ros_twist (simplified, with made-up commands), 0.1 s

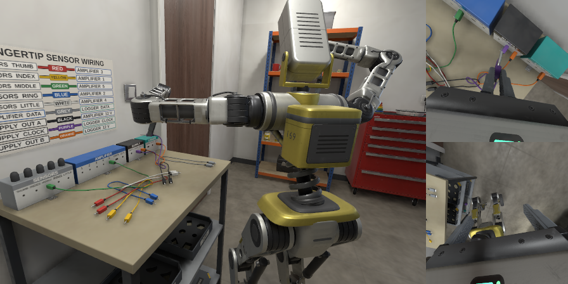R 290 -180 352, 0 0 -100, 0 -100 0, 110. L 438 517 146, 5 31 -95, 98 -19 -1, 12. Base. Camera -596 425 388, 94 -20 -27, -20 -98 4

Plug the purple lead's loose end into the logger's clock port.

right_twist: {linear: {x: 0.000, y: 0.000, z: 0.000}, angular: {x: 0.00, y: 0.00, z: 0.00}}
right_gripper: {position: 0.110}
left_twist: {linear: {x: 0.200, y: -0.164, z: -0.068}, angular: {x: 0.01, y: 0.03, z: -0.71}}
left_gripper: {position: 0.000}
cmd_vel: {linear: {x: 0.000, y: 0.000}, angular: {z: 0.00}}
